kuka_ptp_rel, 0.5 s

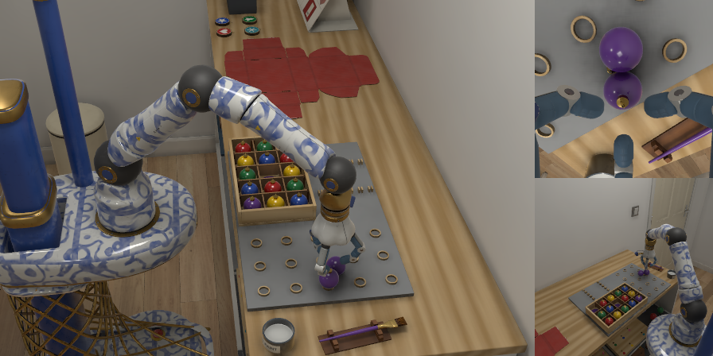R joints 26 37 -7 81 5 62 30, 520 -269 87, 0 0 -100, 44 -90 0, 38, tips 0 -27 133, 24 14 133, -23 13 133. Torso joints 499. Base. Camera 254 -1313 1191, 9 77 -63, 99 -12 0

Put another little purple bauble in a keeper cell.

PTP_REL {A1 0.20, A2 1.05, A3 0.07, A4 1.54, A5 0.21, A6 -2.59, A7 -0.37}
GRIP(23.8)
SET_thumb({thumb_x 0.0, thumb_y 6.5, thumb_z 0.2})
SET_index({index_x -7.5, index_y -4.5, index_z 0.1})
SET_middle({middle_x 7.1, middle_y -4.9, middle_z 0.1})
